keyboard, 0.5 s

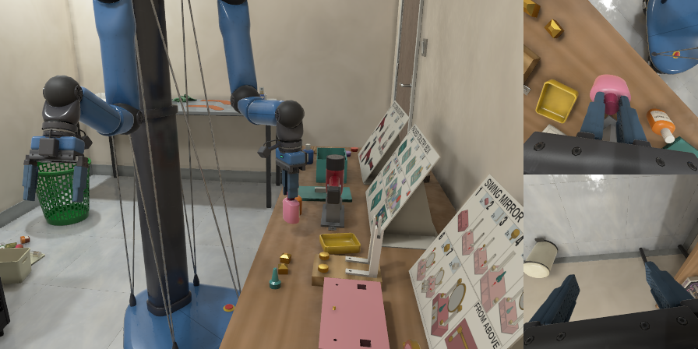R -441 325 859, -4 90 -43, 100 2 -6, 94. L 76 440 1172, 2 100 -2, -38 3 92, 21. Base. Camera 1336, 0 31 95, 100 1 0

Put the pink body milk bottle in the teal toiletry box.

L> d33 r50 w102 k4 e6 l6 x21
